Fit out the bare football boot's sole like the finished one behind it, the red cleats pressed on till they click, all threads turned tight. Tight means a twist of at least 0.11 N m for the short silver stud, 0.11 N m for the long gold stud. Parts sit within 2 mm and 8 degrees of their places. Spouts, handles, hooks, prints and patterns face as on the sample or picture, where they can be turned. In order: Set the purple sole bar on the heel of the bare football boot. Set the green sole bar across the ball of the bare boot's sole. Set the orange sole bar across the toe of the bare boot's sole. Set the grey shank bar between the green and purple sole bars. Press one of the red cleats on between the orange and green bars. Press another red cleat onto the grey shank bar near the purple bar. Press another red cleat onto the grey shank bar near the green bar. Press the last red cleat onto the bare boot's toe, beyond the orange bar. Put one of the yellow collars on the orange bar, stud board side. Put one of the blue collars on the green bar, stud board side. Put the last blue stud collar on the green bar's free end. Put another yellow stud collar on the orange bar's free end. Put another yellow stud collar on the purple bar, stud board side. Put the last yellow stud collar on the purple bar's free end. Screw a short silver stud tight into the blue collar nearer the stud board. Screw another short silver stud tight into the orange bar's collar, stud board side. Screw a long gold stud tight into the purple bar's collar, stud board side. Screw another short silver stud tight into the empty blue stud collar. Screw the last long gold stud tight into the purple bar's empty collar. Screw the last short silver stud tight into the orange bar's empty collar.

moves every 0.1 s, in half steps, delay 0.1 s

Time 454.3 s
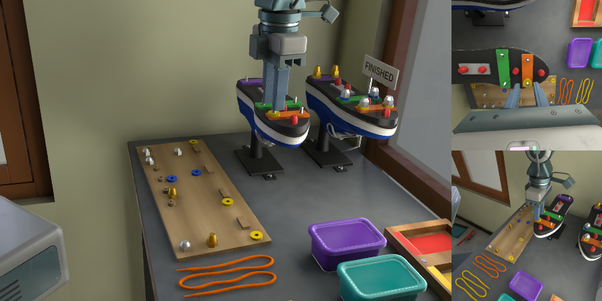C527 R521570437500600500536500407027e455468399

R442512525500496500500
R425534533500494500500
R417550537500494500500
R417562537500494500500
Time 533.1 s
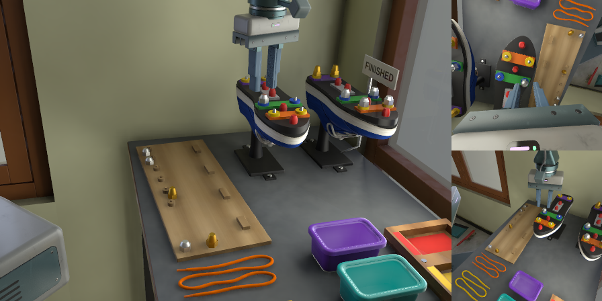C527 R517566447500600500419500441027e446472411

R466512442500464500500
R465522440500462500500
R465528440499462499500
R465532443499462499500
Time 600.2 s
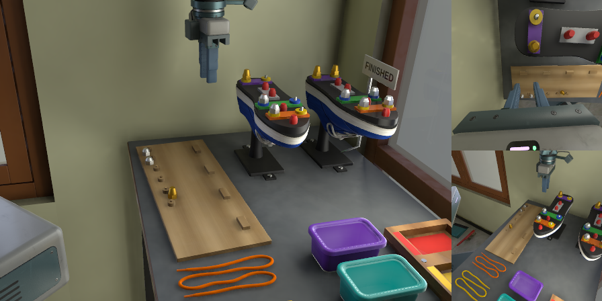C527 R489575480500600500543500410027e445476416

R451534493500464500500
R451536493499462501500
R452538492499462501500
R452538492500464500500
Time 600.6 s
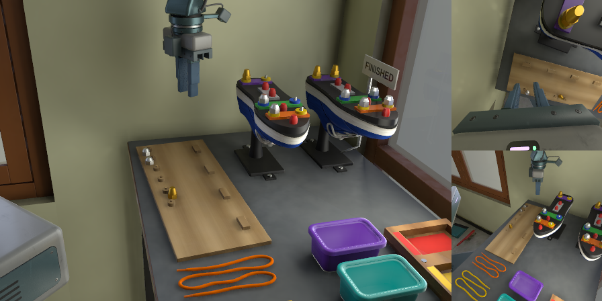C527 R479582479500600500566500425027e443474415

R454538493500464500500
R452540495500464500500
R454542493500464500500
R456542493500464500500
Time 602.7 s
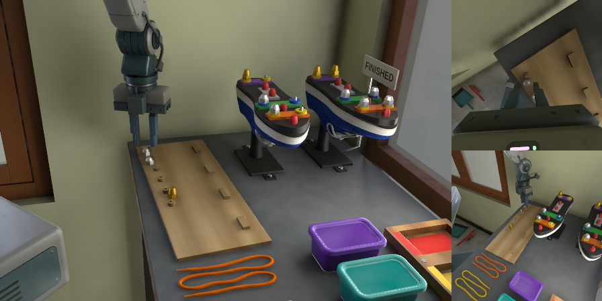C527 R457611474500600500599500486027e443481423

R500520500
R500512500
R501506501
hold
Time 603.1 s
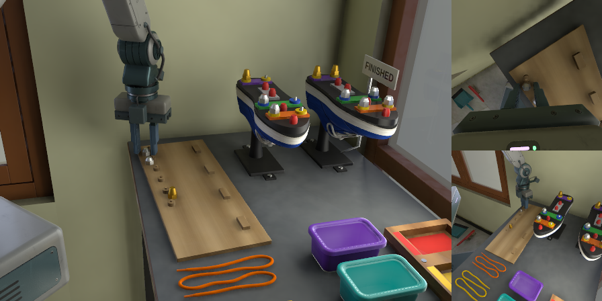C527 R457615474500600500599500486027e444484424

hold
R500498500500500500473
hold
hold
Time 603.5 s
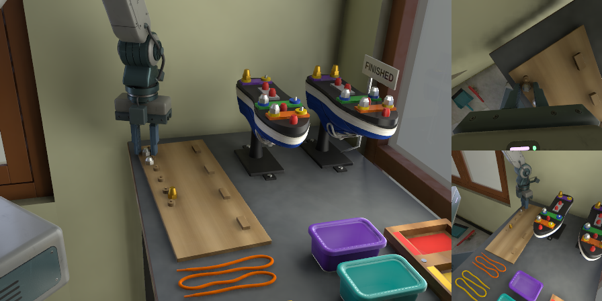C527 R457615474500600500599500486017e444484425

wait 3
R500492500
R501480499
R507462496500496500500
R516448494500494500500
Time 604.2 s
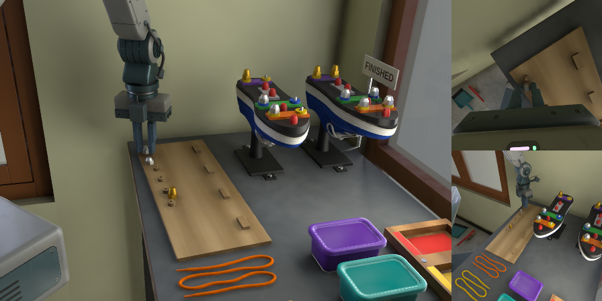C527 R457613474500600500599500486017e444483424

R537438488500490500500
R556432482497486500500
R572432478499484501500
R579434477500484500500
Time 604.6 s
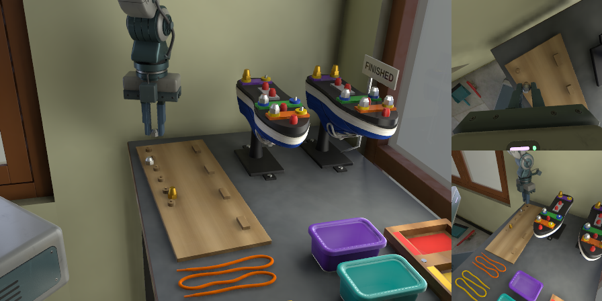C527 R464601472500600500600500493017e446476416

R582438475500486500500
R582440475499486499500
R582444475499484499500
R585446475500484500500
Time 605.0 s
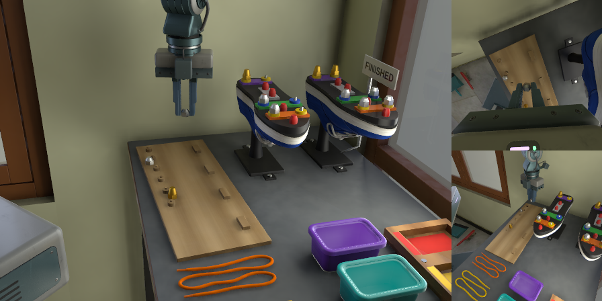C527 R482587467500600500600500504017e453472406

R588448475500484500500
R589448474500484500500
R586450474500484500500e536506471
R588454472500484500500e538512474
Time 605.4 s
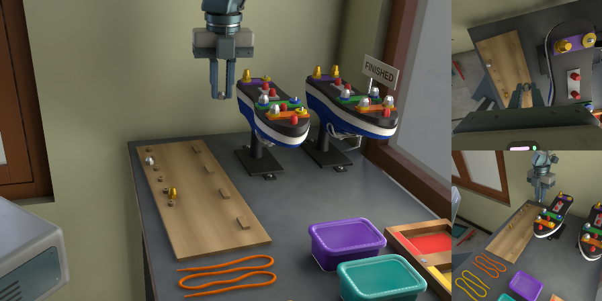C527 R501575462500600500599500517017e459471399

R589458474499486499500e536516481
R585462475499486499500
R576468477500486500500
R568478480500490500500
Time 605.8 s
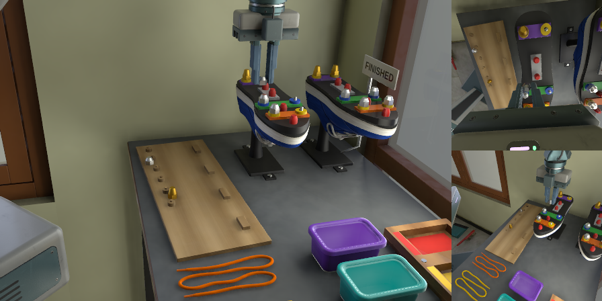C527 R520566457500600500596500528017e467474394

R555490486500492500500
R542502490500494500500
R523510493500496500500
R507510496500498497500
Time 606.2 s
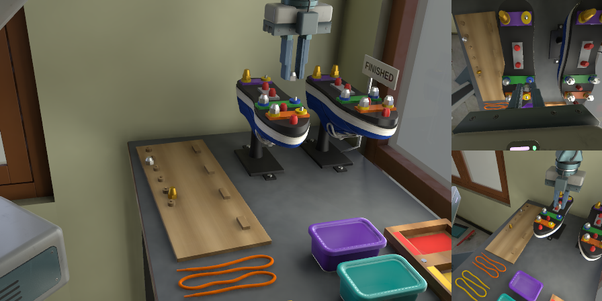C527 R532563454499600500594501534017e473479393

R500506500
hold
hold
hold
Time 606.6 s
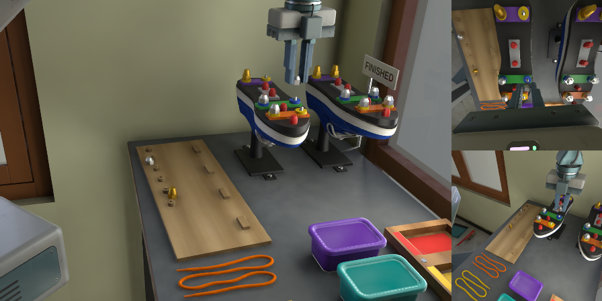C527 R533565453500600500594500535017e474480393

hold
R500504500
R500508500
R503510500
R503510500
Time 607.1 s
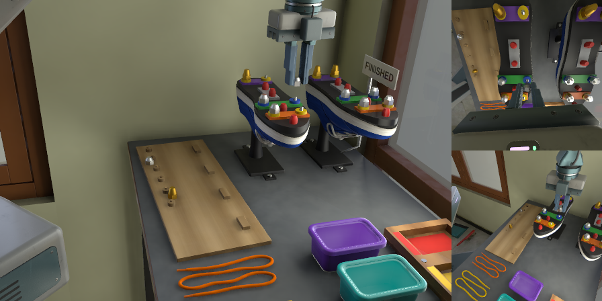C527 R533566453500600500594500535017e474480393

R503512500
R500512500
R500512500
R500510500
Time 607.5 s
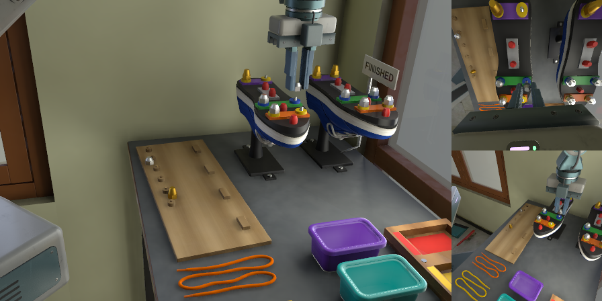C527 R533568454500600500594500535017e475481394

R500510500
R500510500
R500512500
R500512500
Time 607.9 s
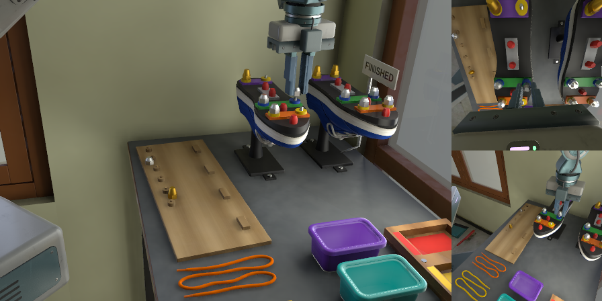C527 R533571454500600500594500535017e475482394

R500510500
R500506500
hold
hold
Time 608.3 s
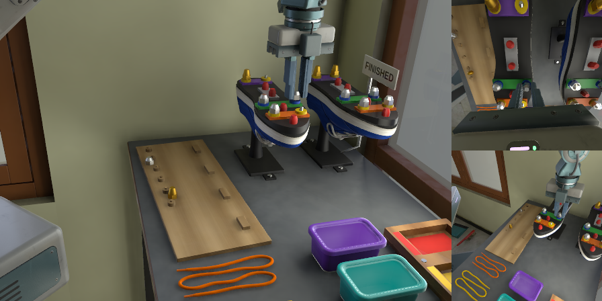C527 R533572454500600500594500535017e475482394

R500504500500532500500
R500504500501568501500
R500504500501594501500
R500504500501606501500
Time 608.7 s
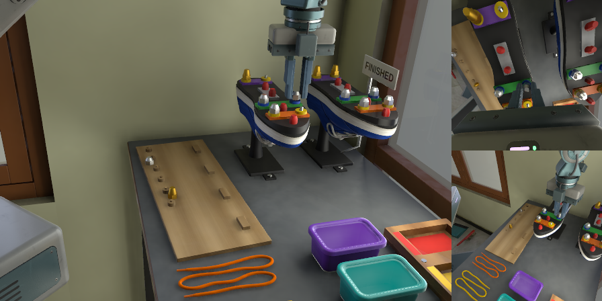C527 R533572454500600500600500504017e474482396

R500504500500612500500
R500504500501614499500
R501504501501614499500
R501504501501614501500
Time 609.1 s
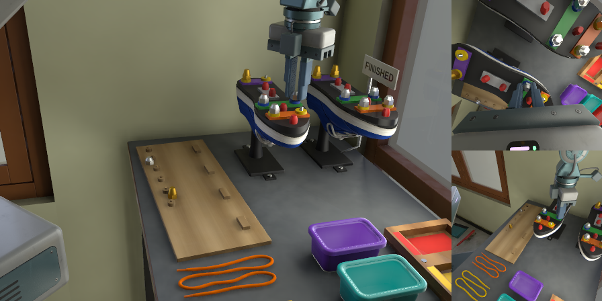C527 R533572454500600501571500429015e470481400

R501504501501614501500
R501504501503612500500
R501504501503612500500
R501504501503614500500
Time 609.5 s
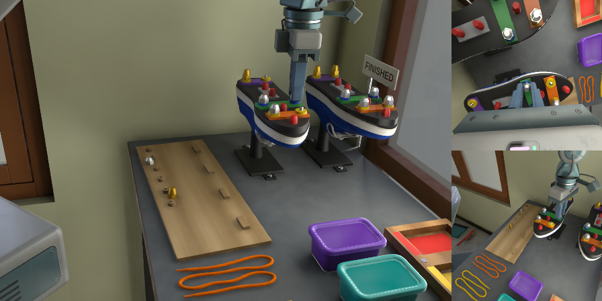C527 R533573454500600500496500400015e467482405

R501504501501614499500
R501504501503614500500
R501504501503614500500
R501504501501614499500
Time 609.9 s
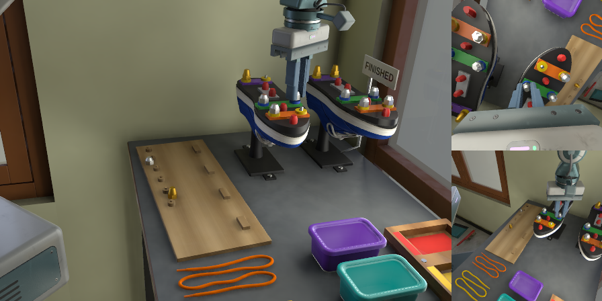C527 R533573454500600500423500436015e463483410

R501504501501614499500
R501504501503608500500
R501502501501580499500
R501502501501548499500
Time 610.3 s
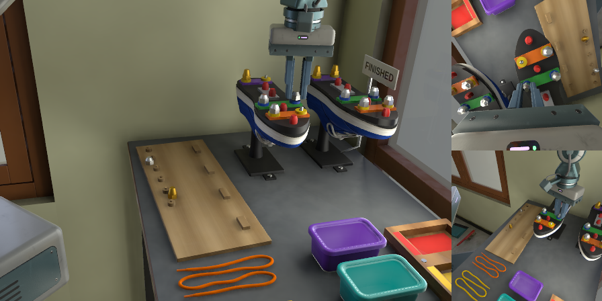C527 R534573454500600500401500510015e459485415

R501502501501522499500
hold
R501502501500502500500
hold
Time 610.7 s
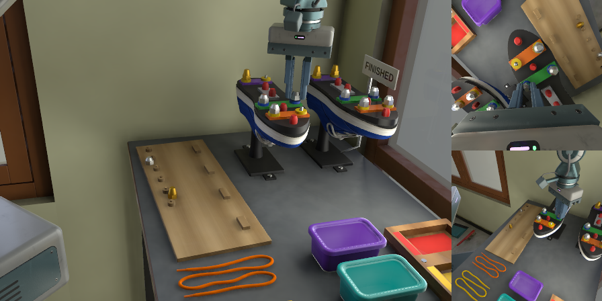C527 R534573454501600500403501524015e458485417

hold
R500500500
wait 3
R501500501500474500512
R501500501500444500500
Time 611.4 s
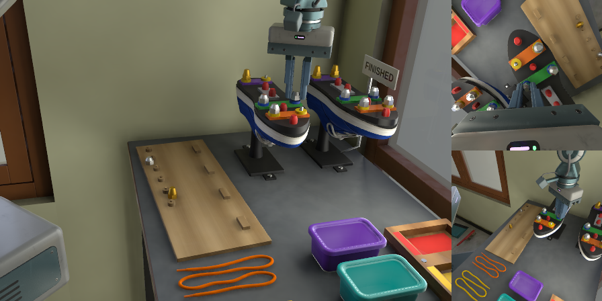C527 R534573454500600500403500525015e458485417

R500500500499416499500
R499498499499398499500
R499498499500390500500
R501500499500388500500
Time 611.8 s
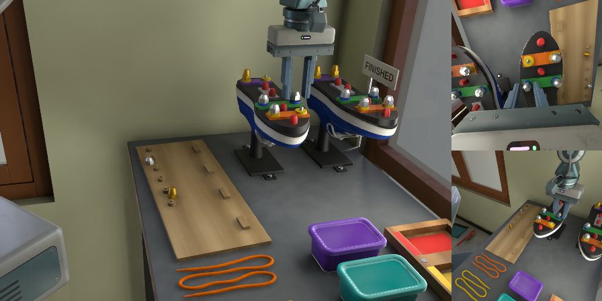C527 R533573454501600500405501468027e460484413

R501500501499388499500
R500500500497388500500
R500500500497388500500
R501500499499388501500
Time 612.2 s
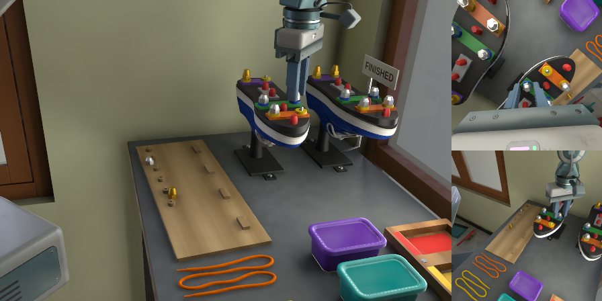C527 R534573454501600500460501409027e464482408

R500500500499388501500
R500500500499388499500
R500500500499388499500
R499498499499388501500
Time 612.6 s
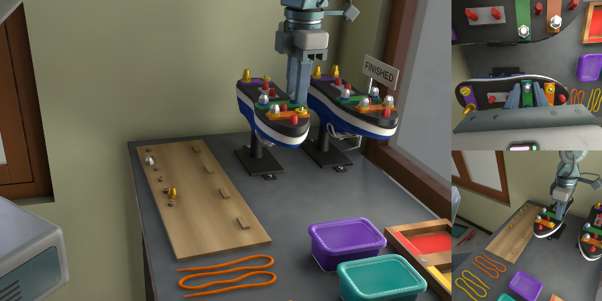C527 R534573454500600500541500409027e468481403

R500500500499388501500
R500502500499388499500
R500500500499388499500
R500500500497388500500
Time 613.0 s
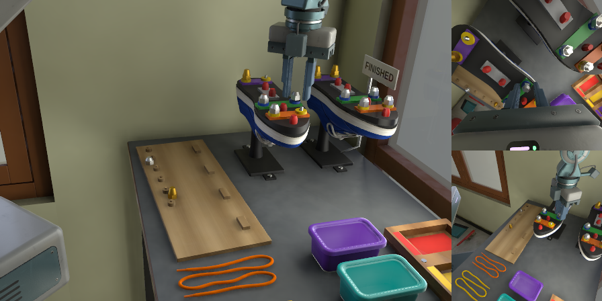C527 R534573454500600500595500469027e472482399

R500500500497390500500
R500500500499390501500
R499500499499388501500
R501502499500388500500
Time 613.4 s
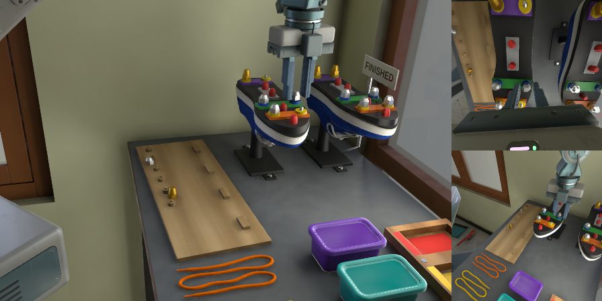C527 R533572454500600500587500549027e476483394

R500500500499388499500
R500500500499388499500
R499500501499388501500
R500502500499398501500
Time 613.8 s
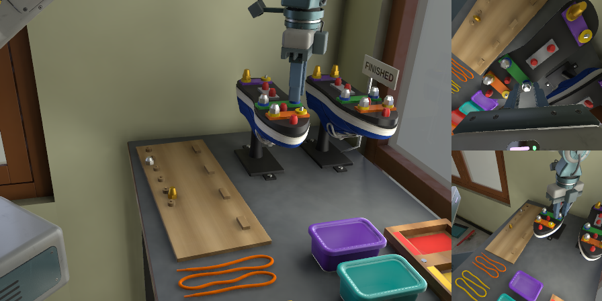C527 R534572454501600500522500598027e480484390

R500500500500436500500
R500498500500476500500
hold
R500500500500500500473
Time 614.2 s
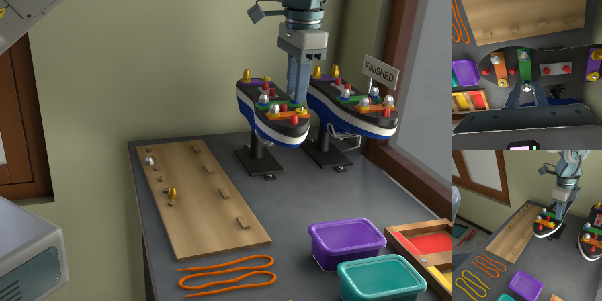C527 R534572454500600500473500596027e482486387

hold
hold
hold
hold
